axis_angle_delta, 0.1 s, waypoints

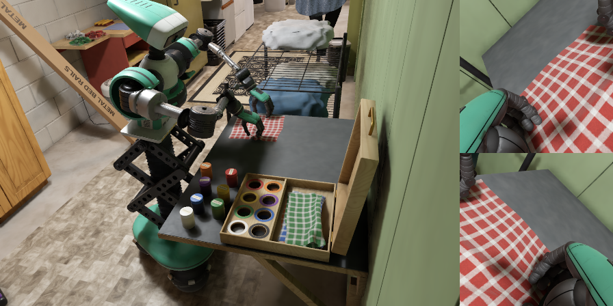R 416 97 26, 2 5 -100, 96 26 3, 25, tips 15 27 124, 21 67 125, 4 67 125, -12 68 122, -28 69 109. L 413 300 16, 3 -4 -100, -97 23 -4, 44, tips 15 -17 125, 21 -76 125, 4 -76 126, -13 -77 122, -28 -79 109. Base. Camera 776 -1253 837, -28 79 -55, 96 29 -8

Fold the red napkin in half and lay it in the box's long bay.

right position: 0.1 0.1 0.0; rotation: -0.02 -1.00 0.01 0.5; gripper: 3.0; thumb: 0.0 -0.3 0.0; index: 0.0 0.3 0.0; middle: 0.0 0.3 0.0; ring: 0.0 0.3 0.0; little: 0.0 0.3 0.0
left position: 0.0 0.0 -0.3; rotation: -0.17 -0.61 0.77 0.6; gripper: 4.4; thumb: 0.0 -0.1 0.0; index: 0.0 0.0 0.0; middle: 0.0 0.0 0.0; ring: 0.0 0.0 0.0; little: 0.0 0.0 0.0
base: 0.0 0.0 0.0
